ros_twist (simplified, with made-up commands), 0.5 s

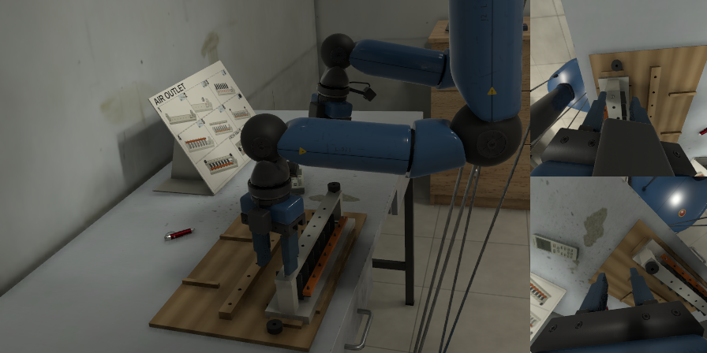R 389 -130 165, 18 5 -98, -74 67 -10, 40. L 368 269 123, 2 -3 -100, 97 -26 3, 43. Base. Camera 40 1060 645, 36 -85 -39, -93 -34 -10

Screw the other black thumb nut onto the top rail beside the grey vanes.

right_twist: {linear: {x: -0.025, y: 0.054, z: -0.024}, angular: {x: -0.31, y: 0.05, z: 2.04}}
right_gripper: {position: 0.040}
left_twist: {linear: {x: 0.002, y: 0.072, z: -0.114}, angular: {x: 0.02, y: 0.05, z: 0.45}}
left_gripper: {position: 0.043}
cmd_vel: {linear: {x: 0.000, y: 0.000}, angular: {z: 0.000}}
